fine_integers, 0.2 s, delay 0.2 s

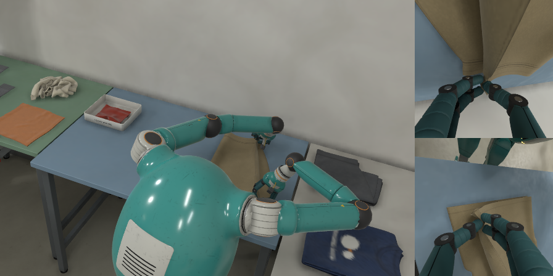R 361 -80 874, -25 39 -89, -20 87 44, 0, tips 0 -11 145, 12 3 147, -12 3 146. L 731 130 857, 42 46 -79, -44 86 26, 0, tips 0 6 146, 12 -9 147, -12 -7 147. Base. Camera -826 -578 2093, 67 43 -60, 59 -80 9
36090,-8040,87375,3701,-28460,-6432,0,0,-1068,14475,1151,251,14683,-1152,331,14615,73121,12958,85654,-4966,25065,5266,0,0,611,14603,1152,-864,14677,-1151,-717,14735,0,0,0

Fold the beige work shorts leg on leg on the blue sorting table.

36314,-8815,85873,3599,-28343,-6902,0,0,345,13813,1152,-1018,14007,-1151,-781,14047,73192,12526,84985,-5093,25007,5630,0,0,-353,14141,1151,-224,14409,-1152,74,14380,-2,-1,0
